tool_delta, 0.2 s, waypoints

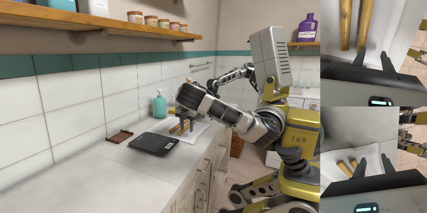R 292 404 1085, -13 98 -16, 84 3 -54, 44. L 141 409 929, 8 99 15, 84 1 -54, 44. Base. Camera 463, 0 29 96, 100 1 0

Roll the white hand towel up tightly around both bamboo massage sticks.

R480500530496499500500 L497531518500501500500 B499500500
